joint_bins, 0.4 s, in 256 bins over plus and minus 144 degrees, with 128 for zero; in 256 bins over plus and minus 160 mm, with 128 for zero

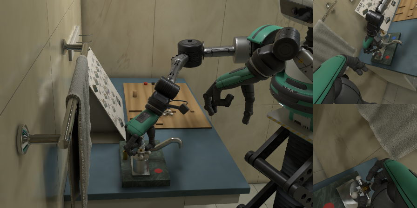R joints 93 31 -91 82 58 -58 48, 648 -74 92, 0 -2 -100, 98 21 0, 21, tips 16 22 106, 17 72 107, 6 44 72, -9 40 63, -21 39 56. L joints 85 45 -40 93 92 -94 -16, 531 174 320, 0 0 -100, -49 87 0, 69, tips 15 -4 125, 24 -89 126, 6 -89 126, -10 -40 66, -21 -39 60. Torso joints 211. Base. Camera 1053 780 669, -43 -81 -39, -89 45 5

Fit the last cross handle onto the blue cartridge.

130 139 129 139 133 129 121 73 128 125 128 127 132 128 128 128 128 127 128 130 128 128 130 128 128 128 128 128 128 128 184 128 128 128 128 128 128 128 128 128 128 128 128 128 128 128 129 128 128 128
